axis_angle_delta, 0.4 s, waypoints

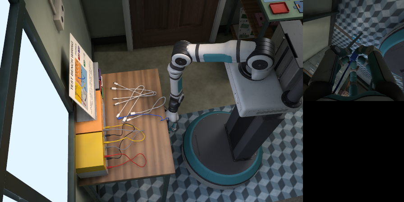R 455 4 607, 27 47 -84, -93 34 -12, 25, tips 0 -20 147, 20 -7 146, 12 17 147, -12 17 146, -20 -6 146. Base. Camera 628 781 2360, -5 -49 -87, -99 11 0

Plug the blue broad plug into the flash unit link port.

position: 0.0 0.1 0.0; rotation: -0.20 -0.46 0.86 2.6; gripper: 2.5; thumb: 0.0 -0.1 0.0; index: 0.0 0.0 0.0; middle: 0.1 -0.1 0.0; ring: 0.1 0.0 0.0; little: 0.0 0.0 0.0
